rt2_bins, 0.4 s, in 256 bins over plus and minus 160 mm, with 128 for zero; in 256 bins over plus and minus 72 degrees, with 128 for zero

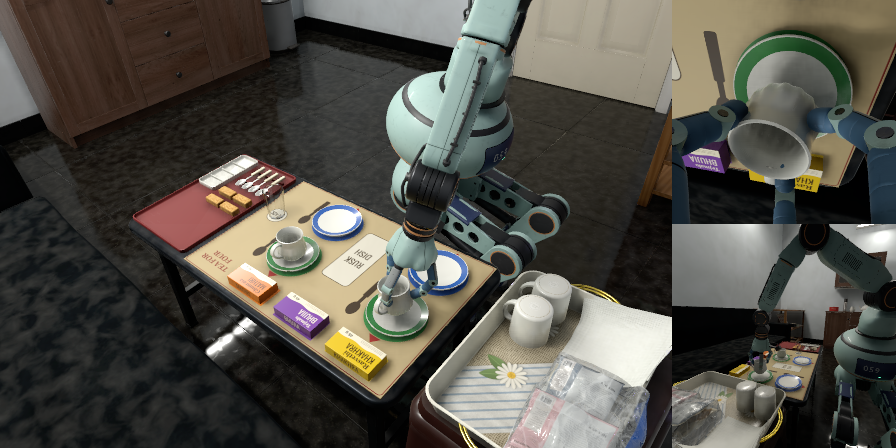R 108 -519 514, -17 -14 -98, 88 -46 -9, 56, tips 0 -39 147, 24 15 145, -34 21 146. Base. Camera 533 -1086 1240, -57 55 -62, 74 67 -8

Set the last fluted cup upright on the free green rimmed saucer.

0 130 131 113 126 137 128 181 128 128 128 129 129 128 127 127 127 128 128 128
